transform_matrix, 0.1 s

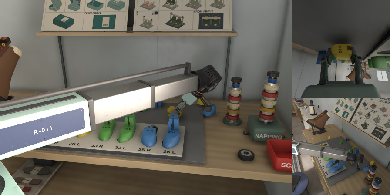R 854 51 48, -19 60 -78, -92 -38 -7, 48. Base. Camera 38 -641 532, 63 68 -37, 73 -68 -2
matrix: 0.334 -0.924 -0.186 0.854 -0.705 -0.376 0.602 0.051 -0.626 -0.070 -0.777 0.048; gripper: 0.048
base: 0.000 0.000 0.000

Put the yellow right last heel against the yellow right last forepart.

matrix: 0.490 -0.870 -0.049 0.810 -0.754 -0.452 0.478 0.102 -0.438 -0.197 -0.877 0.056; gripper: 0.035
